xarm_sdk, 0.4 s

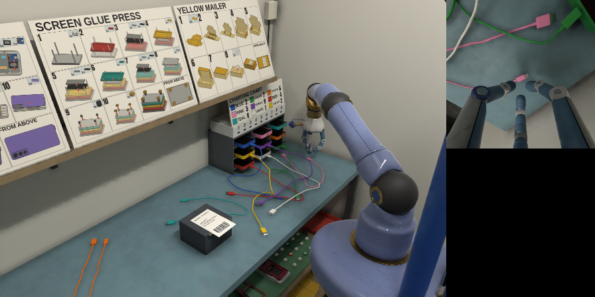R 511 -430 51, -4 2 -100, 21 -98 -3, 20, tips 0 -18 147, 15 9 146, -16 9 147. Base. Camera -132 875 759, 59 -67 -45, -75 -66 0
arm.set_servo_cartesian([510.9, -429.5, 51.1, -178.5, 2.0, 12.0])
arm.set_gripper_position(121)
arm.move_thumb(0.0, -18.3, 146.8)
arm.move_index(15.4, 9.2, 146.4)
arm.move_middle(-15.6, 9.3, 146.6)
base.move(0.0, 0.0, 0.0)

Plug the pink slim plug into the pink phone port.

arm.set_servo_cartesian([512.4, -426.7, 20.9, -178.5, 2.0, 9.5])
arm.set_gripper_position(123)
arm.move_thumb(0.0, -18.1, 146.7)
arm.move_index(15.4, 9.3, 146.4)
arm.move_middle(-15.9, 9.4, 146.7)
base.move(0.1, -0.2, 0.0)
